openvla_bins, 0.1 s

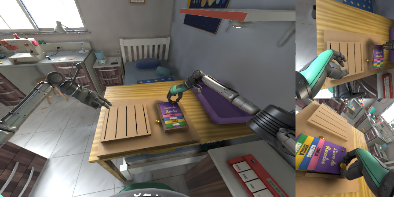R 175 20 668, 0 73 68, -98 -13 14, 16, tips 13 32 124, 24 64 125, 6 62 125, -10 40 63, -21 39 57. L -206 34 501, 82 57 5, 11 -7 -99, 21, tips 11 -37 124, 21 -80 125, 4 -67 125, -10 -40 66, -22 -39 59. Base. Head -2 41. Camera 556, 0 -73 -69

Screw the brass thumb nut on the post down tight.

128 128 127 128 146 145 3 128 128 128 127 127 128 128 128 128 128 128 128 128 128 127 128 128 128 128 128 128 56 128 128 128 128 128 128 128 128 128 128 128 128 128 128 128 128 128 128 128 128
